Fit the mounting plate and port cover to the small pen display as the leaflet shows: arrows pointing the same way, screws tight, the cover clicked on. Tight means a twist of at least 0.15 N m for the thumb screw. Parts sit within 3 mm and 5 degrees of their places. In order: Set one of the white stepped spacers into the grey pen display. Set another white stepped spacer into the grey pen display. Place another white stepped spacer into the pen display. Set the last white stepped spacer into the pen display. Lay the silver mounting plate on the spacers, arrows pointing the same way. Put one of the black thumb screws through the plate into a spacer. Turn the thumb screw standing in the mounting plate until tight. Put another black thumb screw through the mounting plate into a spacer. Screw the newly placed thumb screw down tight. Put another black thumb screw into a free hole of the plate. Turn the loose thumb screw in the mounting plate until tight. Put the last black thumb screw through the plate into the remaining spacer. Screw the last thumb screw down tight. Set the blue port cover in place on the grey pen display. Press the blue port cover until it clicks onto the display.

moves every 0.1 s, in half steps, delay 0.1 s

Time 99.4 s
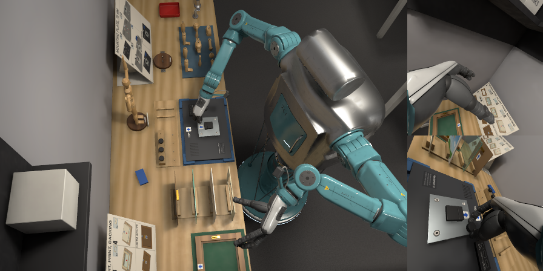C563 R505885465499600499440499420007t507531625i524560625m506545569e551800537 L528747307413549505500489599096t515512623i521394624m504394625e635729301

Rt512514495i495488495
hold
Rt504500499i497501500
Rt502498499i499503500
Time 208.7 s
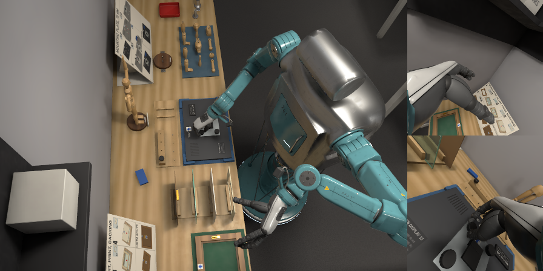C563 R506885446501600500404501471008t513529625i523561626m507545569e573833513 L528747307413549505500489599096t515512623i521394624m504394625e635728301

Rt507515495
Ri497487496
Rt499500499i497501500
Rt497496499i498504500
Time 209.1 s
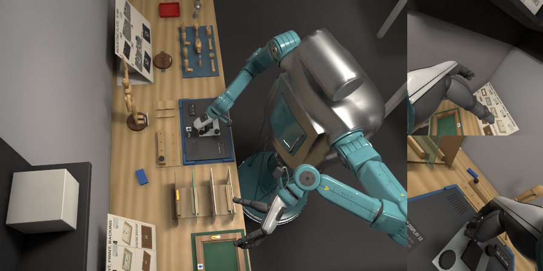C563 R506885446501600500404501471010t519529625i516563626m507545569e573833513 L528747307413549505500489599096t515512623i521394624m504394625e635728301

Rt497495500i499505500
Rt495497500i503503500
Rt490500500i509500500
Rt486504500i513496500
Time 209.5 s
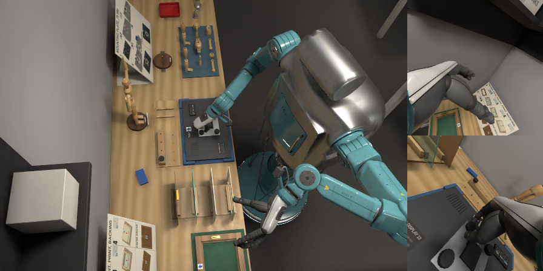C563 R506885447501600500404501471016t513525625i519567626m507545569e573833513 L528747307413549505500489599096t515512623i521394624m504394625e635728301

Rt486507500i513494500
Rt491508499i506493499
Rt498511498i498490498
Rt504514497i493486496
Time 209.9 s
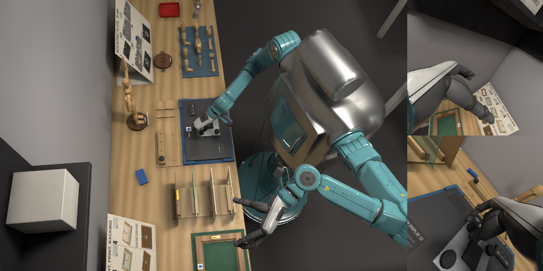C563 R506885446501600500404501472006t506531625i530559625m507545569e573833513 L528747307413549505500489599096t515512623i521394624m504394625e635728301

Rt506516497i493487496
Rt508511498i495490497
hold
Rt509511497i494491496
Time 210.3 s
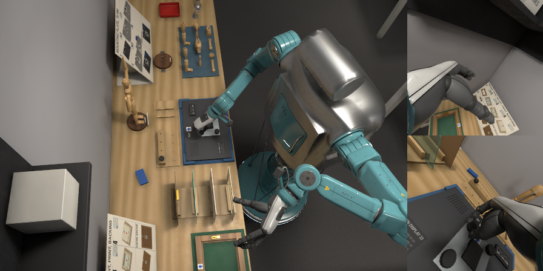C563 R506885446501600500404501471005t508531626i527558626m507545569e573833513 L528747307413549505500489599096t515512623i521394624m504394625e635728301

Rt509512496
Rt509513495i493490495
Rt508514495i494489495
Rt508514495i495488495
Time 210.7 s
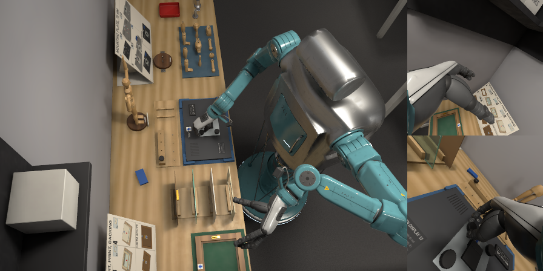C563 R506886446501600500404501471009t514529625i521561626m507545569e573833513 L528747307413549505500489599096t515512623i521394624m504394625e635728301

Rt506515495i496487496
Rt504515495
Rt498498499i498503500
Rt497495500i500505500
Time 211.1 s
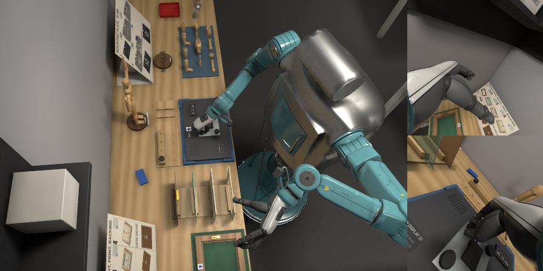C563 R506886446500600500404500471010t520529624i515563626m507545569e573833513 L528747307413549505500489599096t515512623i521394624m504394625e635728301

Rt494495500i501505500
Rt491498500i507502500
Rt487502500i512498500
Rt486506500i514494500
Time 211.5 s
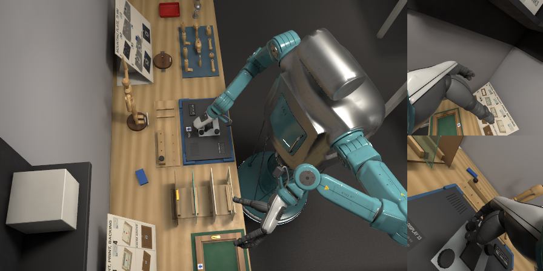C563 R506885447501600500404501471016t510525624i522567626m507545569e573833513 L528747307413549505500489599096t515512623i521394624m504394625e635728301

Rt490508500i509493500
Rt495510499i501491499
Rt502513498i495487497
Rt506515497i493486496
